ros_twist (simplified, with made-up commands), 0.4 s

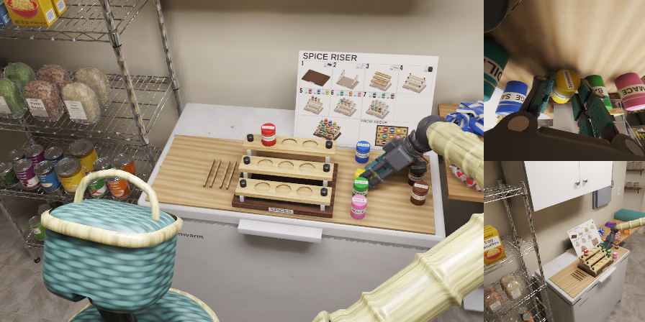R 754 -458 47, 8 60 -80, -89 40 21, 40. Camera -277 -271 1077, 72 14 -68, 11 -99 -8

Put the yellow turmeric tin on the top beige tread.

twist: {linear: {x: 0.000, y: 0.001, z: 0.070}, angular: {x: 0.00, y: 0.00, z: 0.00}}
gripper: {position: 0.034}
